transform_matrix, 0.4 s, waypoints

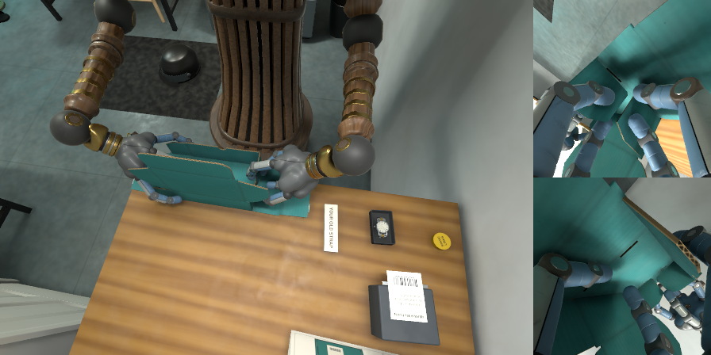R 621 -80 837, 0 75 -66, 0 66 75, 25, tips 0 -30 176, 85 1 179, 0 15 179, -79 0 178. L 616 151 852, 1 -69 -72, -1 72 -69, 46, tips 0 33 179, 26 0 178, 0 -33 179, -26 0 177. Base. Camera 881 234 1531, -38 -10 -92, -17 98 -4
right matrix: -1.000 0.003 -0.004 0.621 0.000 0.662 0.750 -0.080 0.005 0.750 -0.662 0.837; gripper: 0.025; thumb: 0.000 -0.030 0.176; index: 0.085 0.001 0.179; middle: 0.000 0.015 0.179; ring: -0.079 0.000 0.178
left matrix: -1.000 -0.010 0.005 0.616 -0.011 0.723 -0.691 0.151 0.003 -0.691 -0.723 0.852; gripper: 0.046; thumb: 0.000 0.033 0.179; index: 0.026 0.000 0.178; middle: 0.000 -0.033 0.179; ring: -0.026 0.000 0.177
base: 0.000 0.000 0.000

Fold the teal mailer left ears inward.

right matrix: -1.000 0.002 -0.008 0.621 -0.005 0.656 0.755 -0.080 0.006 0.755 -0.656 0.830; gripper: 0.046; thumb: 0.000 -0.053 0.183; index: 0.076 0.001 0.181; ring: -0.073 0.002 0.178
left matrix: -1.000 -0.007 0.006 0.616 -0.009 0.689 -0.725 0.115 0.001 -0.725 -0.689 0.851; index: 0.033 -0.002 0.178; middle: 0.000 -0.032 0.179; ring: -0.032 -0.002 0.178
